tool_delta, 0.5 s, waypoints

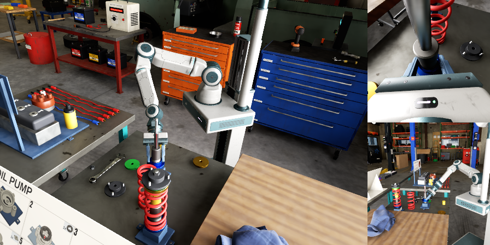R -71 765 917, 11 64 -76, -99 0 -14, 53. Base. Camera 868, 4 52 85, 100 -7 0

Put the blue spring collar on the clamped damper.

R497499499430499559494 B500500501
